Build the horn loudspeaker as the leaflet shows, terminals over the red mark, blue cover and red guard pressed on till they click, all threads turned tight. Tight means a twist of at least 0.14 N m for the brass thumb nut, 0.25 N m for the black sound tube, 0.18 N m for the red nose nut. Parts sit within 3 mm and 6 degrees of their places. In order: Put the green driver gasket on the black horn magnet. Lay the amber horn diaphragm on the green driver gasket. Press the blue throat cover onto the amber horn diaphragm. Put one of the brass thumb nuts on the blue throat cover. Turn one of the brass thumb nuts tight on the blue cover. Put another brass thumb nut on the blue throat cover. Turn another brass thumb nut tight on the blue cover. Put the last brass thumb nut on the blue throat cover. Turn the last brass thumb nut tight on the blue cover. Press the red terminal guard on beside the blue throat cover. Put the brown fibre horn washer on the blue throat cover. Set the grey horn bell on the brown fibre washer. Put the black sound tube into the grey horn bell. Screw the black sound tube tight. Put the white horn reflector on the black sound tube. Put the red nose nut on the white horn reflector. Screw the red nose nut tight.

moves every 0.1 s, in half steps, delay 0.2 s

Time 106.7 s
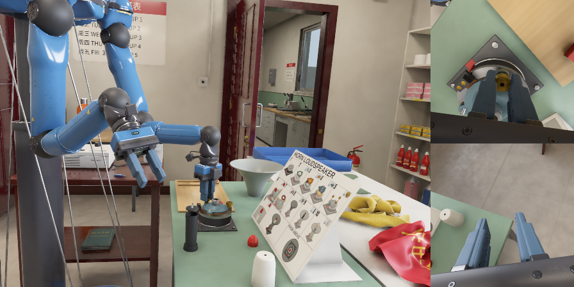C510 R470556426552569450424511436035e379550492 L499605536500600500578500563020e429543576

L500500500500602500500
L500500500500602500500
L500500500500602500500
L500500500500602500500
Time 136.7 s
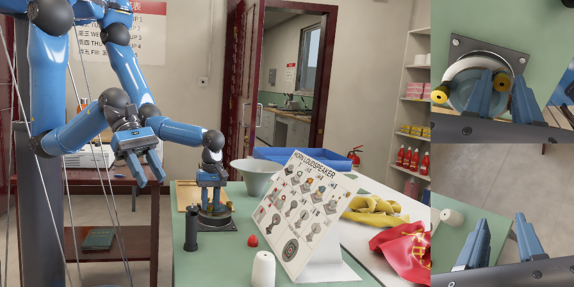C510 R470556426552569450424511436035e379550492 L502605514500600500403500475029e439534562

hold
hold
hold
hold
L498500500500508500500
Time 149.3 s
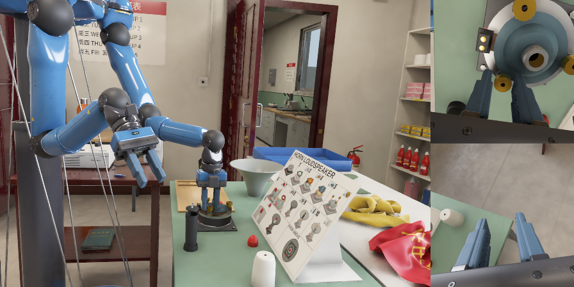C510 R470556426552569450424511436035e379550492 L502605514500600500595500530028e439535563

L500498500500398500500
L500498500500398500500
L500500500500398500500
L500500500500398500500
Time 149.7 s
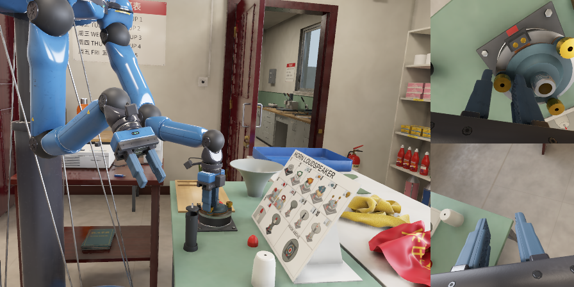C510 R470556426552569450424511436035e379550492 L502605514500600500547500588028e439535563

L500500500500398500500
L500500500500398500500
L500500500500398500500
L500500500498398500500
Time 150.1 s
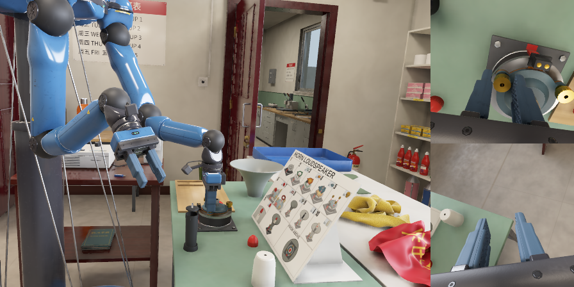C510 R470556426552569450424511436035e379550492 L502605514500600500463500593028e439534562

L500500500498406500500
L498500502500442500500
L498498500500480500500
hold
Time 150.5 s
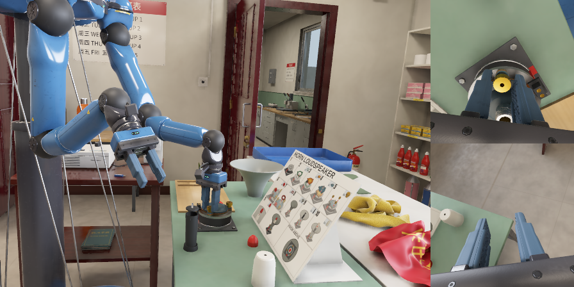C510 R470556426552569450424511436035e379550492 L502605514500600500416500554028e439534563

L500500500500500500481
hold
hold
hold
hold
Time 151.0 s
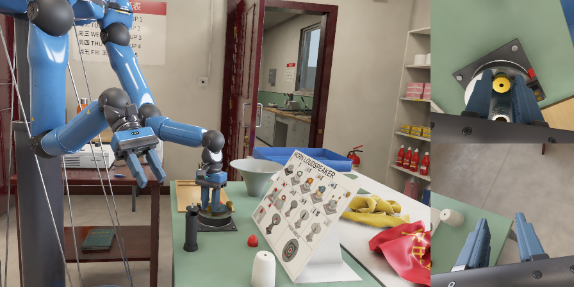C510 R470556426552569450424511436035e379550492 L502605514500600500414500551028e439534563

hold
L500498502500508500500
L500498502500544500500
L500498502500582500500
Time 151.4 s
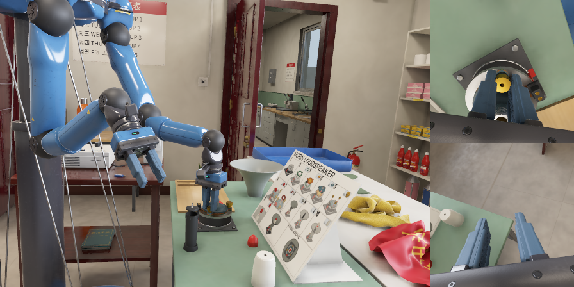C510 R470556426552569450424511436035e379550492 L502605514500600500414500551019e439534563

L500498500500600500500
L500498500500604500500
L500498500500604500500
L500498500500602500500
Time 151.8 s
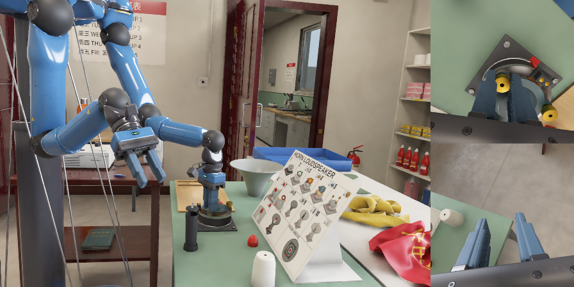C510 R470556425552569450424511436035e379550492 L502605514500600500451500587019e439534563

L500498500500602500500
L500498500500604500500
L500498500500604500500
L500498500500604500500
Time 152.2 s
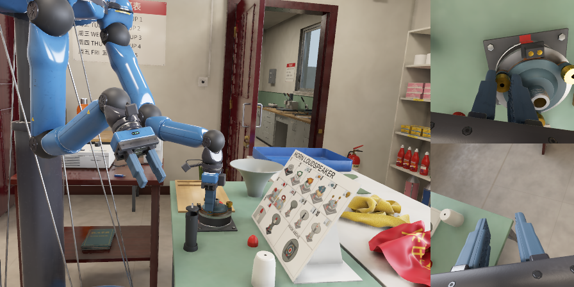C510 R470556426552569450424511436035e379550492 L502605514500600500527500596019e439534563

L500498500500604500500
L498498500500604500500
L498498500500602500500
L498498500500602500500
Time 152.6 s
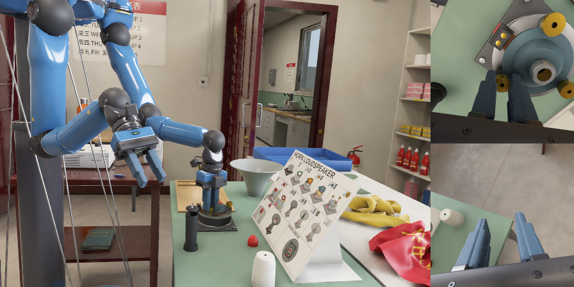C510 R470556426552569450424511436035e379550492 L502605515500600500587500549019e439534563

L498498500500604500500
L498498500500606500500
L498498500500606500500
L498500500500600500500
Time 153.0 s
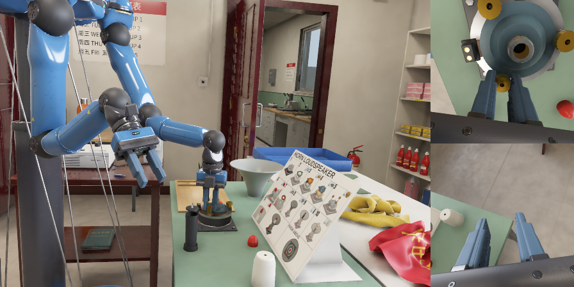C510 R470556426552569450424511436035e379550492 L502605515500600500597500474021e439534563

L498500500500562500500
L500500502500522500500
hold
hold
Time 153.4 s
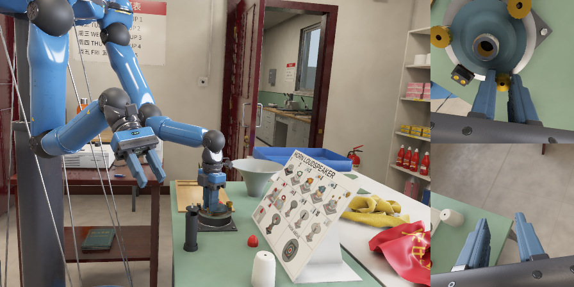C510 R470556426552569450424511436035e379550492 L502605514500600500561500421020e439534562

L500500500500502500512
hold
hold
hold
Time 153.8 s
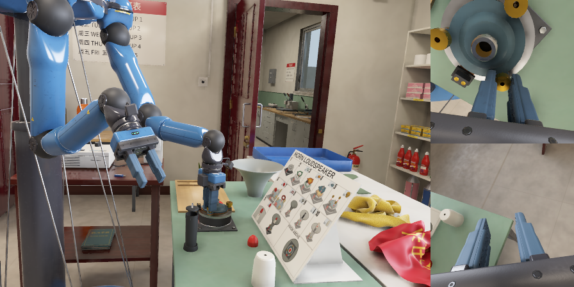C510 R470556425552569450424511436035e378550492 L502605514500600500560500420020e439534562

R501498504500500500505 L500496500
R506496523500494502500 L500478500
R513494549501488504500 L499458506
R522498576501480506500 L495454536503498494500
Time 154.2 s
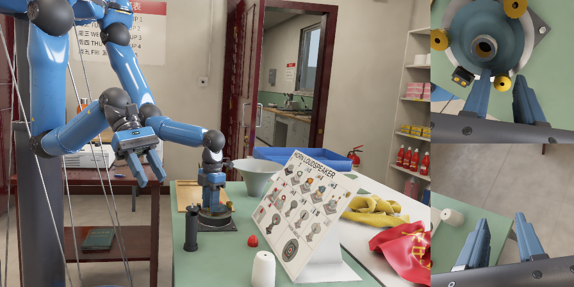C510 R471555427552570450424511436035e378550492 L502604514500600500559500419032e439534562

R526502597501474506500 L493460566508498489500
R529510605501472506500 L491464588509498487500
R529516605501472506500 L491466598509498485500
R529524603501472504500 L491468600511498484500
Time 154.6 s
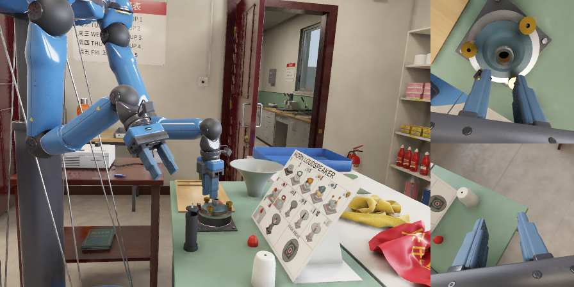C510 R477556447557572460437507423040e375550490 L501594526507600504560499420032e432541570

R529530601501472504500 L489468598513498484500
R527534601501472504500 L491468600513498486500
R527536601502472502500 L491468600511498486500
R529538601502472502500 L491466600511498484500
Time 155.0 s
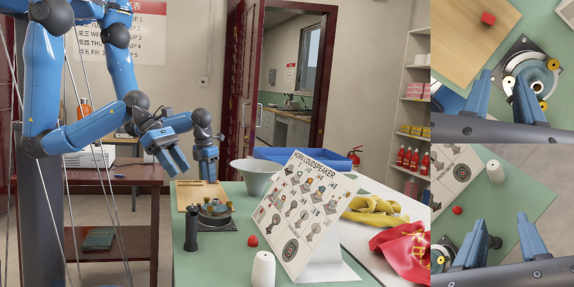C510 R483561466560574471451505413040e374550488 L499587545517598510561498421032e424546578

R530538599502472502500 L491466600511498484500
R528538599500472500500 L491466600511498484500
R526540599500472500500 L491466600511498484500
R527540601502472500500 L491466600511498484500
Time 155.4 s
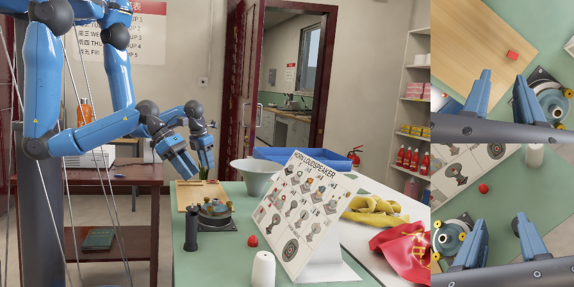C510 R489569488564575484470504405040e376550486 L498580567528594517561496421032e413549587

R527538601502472500500 L489468600511498484500
R528538599500472498500 L491466600511498484500
R528540599499472496500 L491466598511498484500
R526542599499474496500 L489466598511498484500
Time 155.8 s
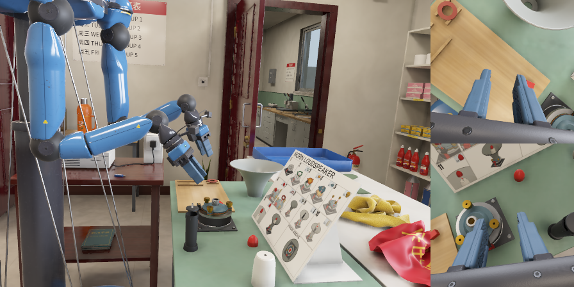C510 R495578510566575497490504401040e382551485 L496573589539589525562494422032e402551593

R526542597500474498500 L489464598511498484500
R527546595501474496500 L489464598511496484500
R525550594501474496500 L491466598511498484500
R523552590501474496500 L492466596509498483500
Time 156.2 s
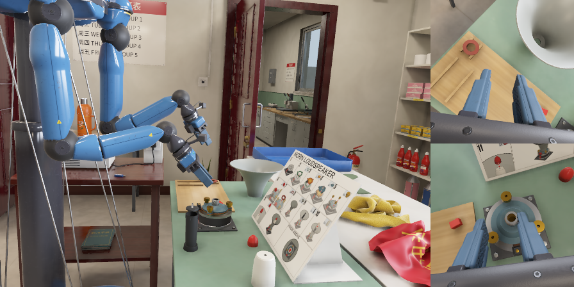C510 R502587531567574509510503401040e390551489 L494565611549581531562492422032e393551595

R526556588499476494500 L490466594509498483500
R524560586499476494500 L491470580509498487500
R521560581501478494500 L495478560506498491500
R516552564501482494500 L498488532505498495500
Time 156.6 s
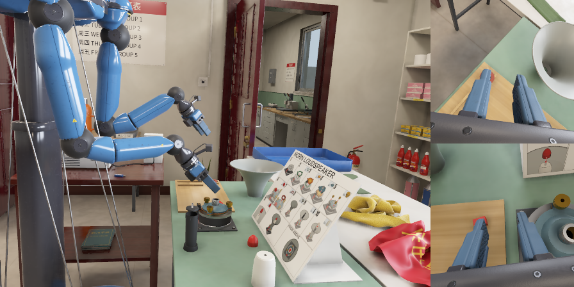C510 R508601553567571522531500405040e402549497 L492557633559572537562490422032e389550592

R512540545501488496500 L500496510503500496500
R506522522500494498500 L500498500
hold
hold
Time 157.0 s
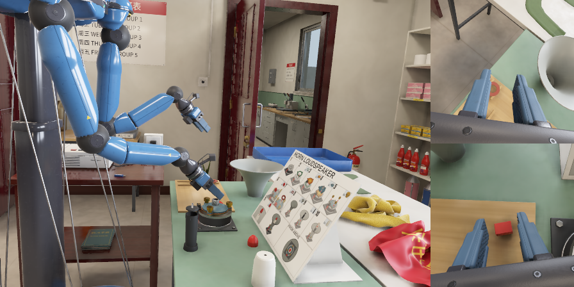C510 R511610564567569528539499408040e408547502 L492556637561570539562490422032e389550591

hold
R508516502
R515532505502498500500
R515534507
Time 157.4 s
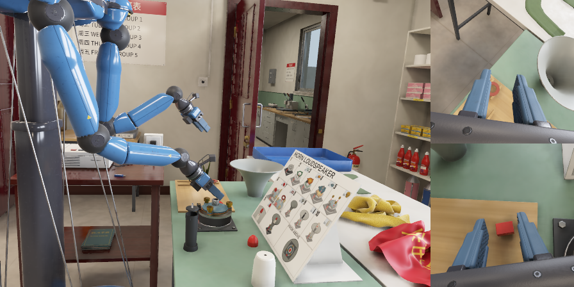C510 R510610564567569528539500408040e409547503 L492555637561569539562490422032e388550591

R511530504
R506516501
hold
hold
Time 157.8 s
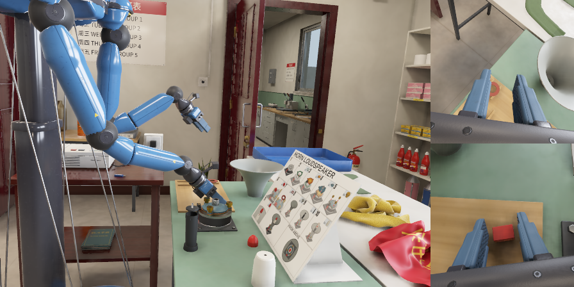C510 R514618565566569529540500408040e414544506 L492555637561569539562490422032e388550591

R498500500500500500474
hold
hold
hold
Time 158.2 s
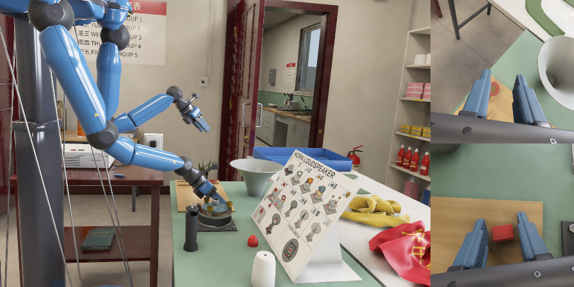C510 R513617565566569530540500408040e415544506 L492555637561569539562490422032e388550591

hold
hold
hold
hold
R500476500
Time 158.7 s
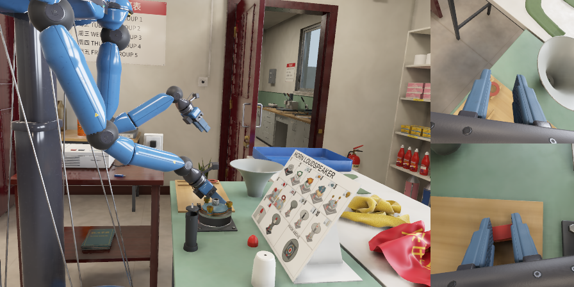C510 R513618565566569530540500408026e414544506 L492555637561569539562490422032e388550591

R500452498
R498432489500502502500
R494418478500504500500
R489412463500506500500
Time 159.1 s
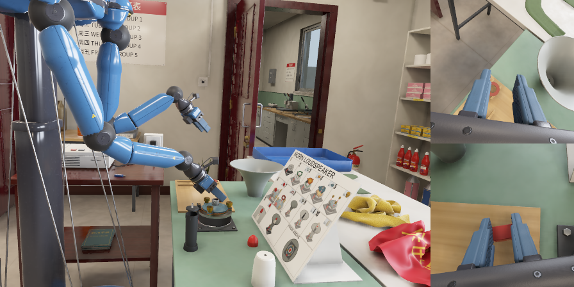C510 R513611564566569529540500408026e412545505 L492555637561569539562490422032e388550591

R484418448500510500500
R479440427500514500500
R475466408500516500500
R471486399500518500500
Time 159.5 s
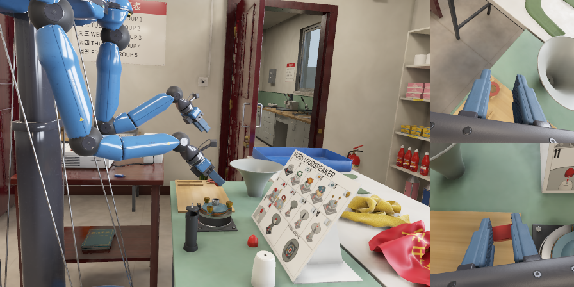C510 R510592555568569526535501406026e404548498 L492555637561569539562490422032e388550591

R469502396500518500500
R472520401498518498500
R474536412498516498500
R483544442500512500500
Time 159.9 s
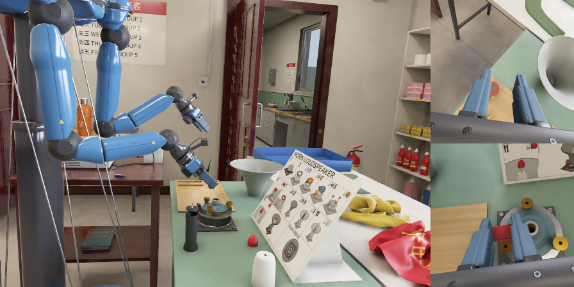C510 R504591533570569517523501403026e392550490 L492555637561569539562490422032e388550591

R492544470500506500500
R496528489
R499512496
hold
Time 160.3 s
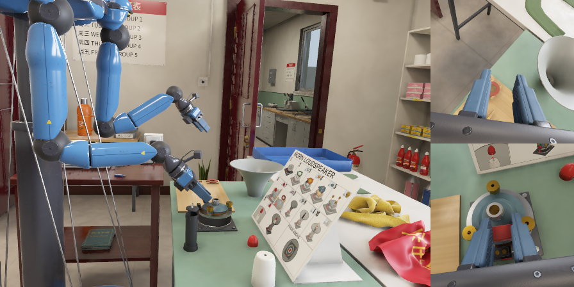C510 R500599522572569512516501401026e384551486 L492555637561569539562490422032e388550591

hold
hold
hold
R487500506494502489500
R474500509490502478500
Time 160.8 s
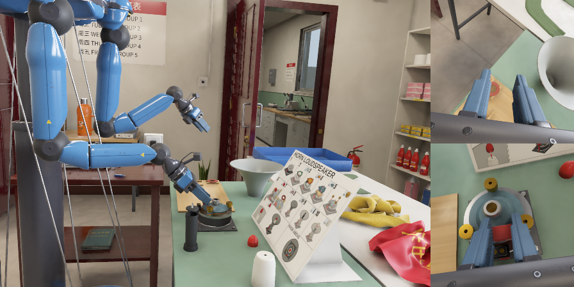C510 R500600522572569512516501401026e384551486 L492555637561569539562490422032e388550591

R467498512489500473500
R469498512488500475500
R482502507493500484500
R495504503
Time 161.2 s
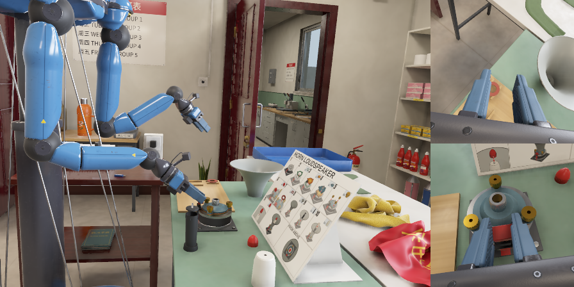C510 R494600525583556506514489402026e378550482 L492555637561569539562490422032e388550591

R500506500
R502504500
R505502497
R505500495
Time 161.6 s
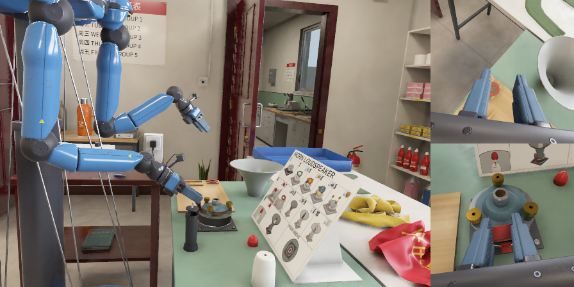C510 R494601525584554505514488402026e378550482 L492555637561569539562490422032e388550591

R505500495
R505500495
R505502495501500504500
R505506495504502509500
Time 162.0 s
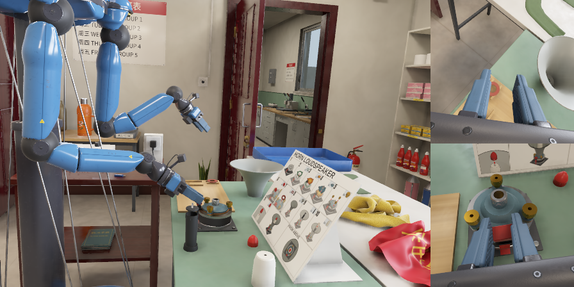C510 R494601524584554506514489402026e378550482 L492555637561569539562489422032e388550591

R505508497508502514500
R504508499507500518500
R502506500506500520500
R500506502509500518500
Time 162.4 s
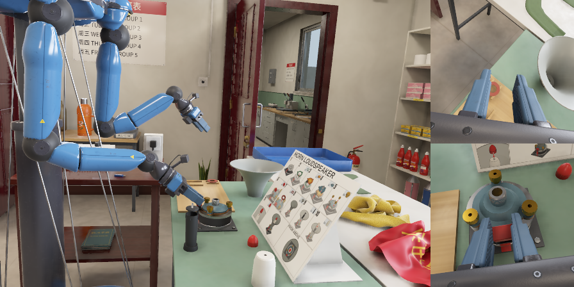C510 R494602524579561508514494401026e379550483 L492555637561569539562489422032e388550591

R500504502506500511500
hold
hold
hold
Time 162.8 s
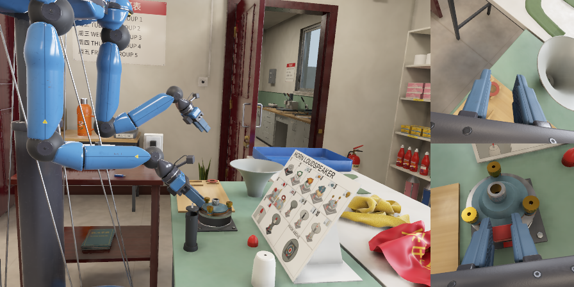C510 R495603524572568511515500401026e381550484 L492555637561569539562490422032e389550591

hold
R500506500
R500514500
R500516500
R498518500
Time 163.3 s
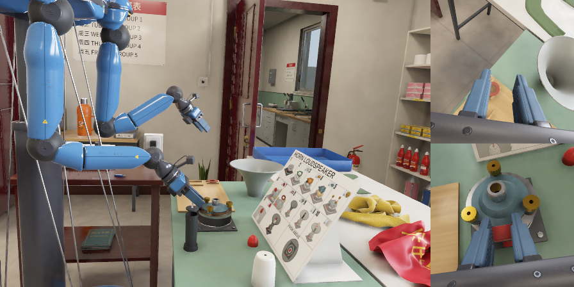C510 R495604524572568511515500401026e381550484 L492555637561569539562490422032e388550591

R498520500
hold
hold
R498506500
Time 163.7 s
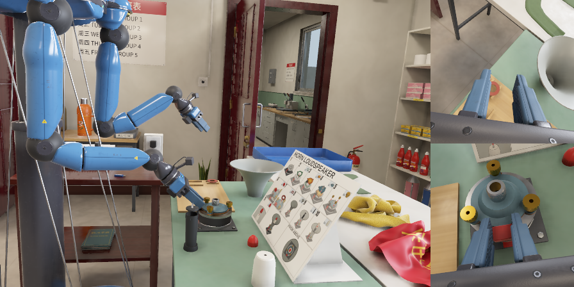C510 R495605524573567511515500401026e381550484 L491555637561569539562489422032e388550591

R498496500
R498494500
hold
hold
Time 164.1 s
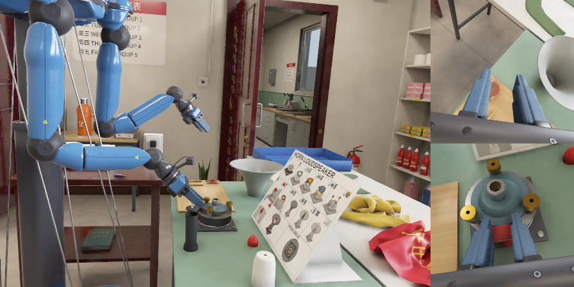C510 R494604524572568511515500401026e381550484 L492556637561569539562490422032e388550591

R500498500
R500500500
hold
R500500500500500500511
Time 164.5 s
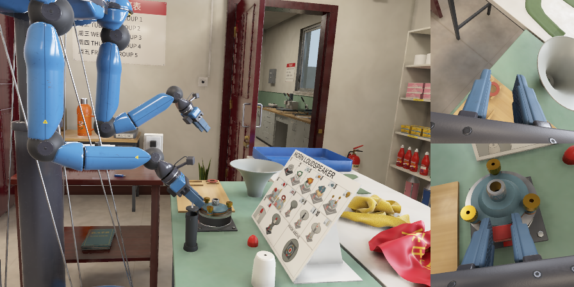C510 R494604524572568511515500401026e381550484 L492555637561569539562490422032e389550591

hold
hold
hold
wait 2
R498496500 L500502500496494497528
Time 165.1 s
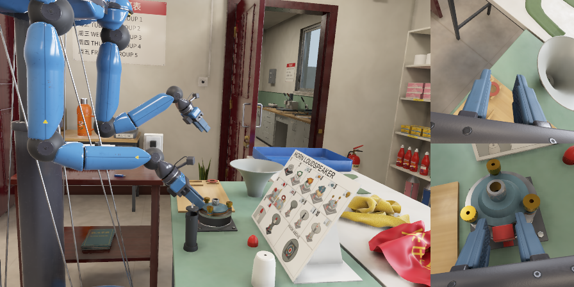C510 R495604524572568511515500401037e381550484 L492555637561569539562490422032e388550591

R490478498 L502514500473472483500
R483458493500502500500 L504526501447446467500
R479452472502508500500 L506532501436434461500
R480452445502516502500 L506532501434432461500
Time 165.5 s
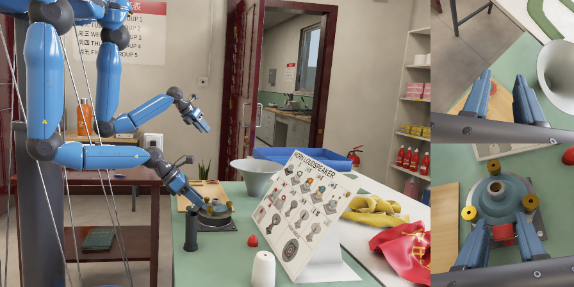C510 R494602524572568511515500401037e380550484 L492557637561569538568479430032e388550591

R480456423501522504500 L504532501434432461500
R483460409503528505500 L506532501434430463500
R482462403503530505500 L506532501434430463500
R482460401503530505500 L508532502434432463500
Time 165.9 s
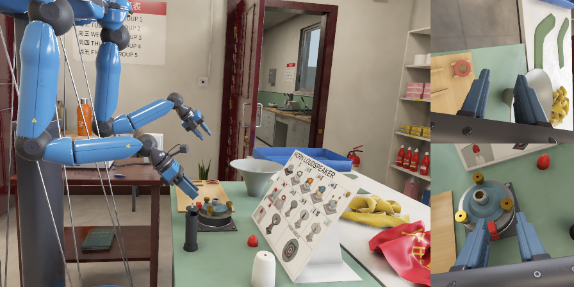C510 R488591511571570503502502400037e371549481 L493565638562570534575434500049e387550590

R482460401501530504500 L506532501431432464500
R482460401502530502500 L506532501431430464500
R482460403502530500500 L506532501431430466500
R480460401502532500500 L506532501431432466500
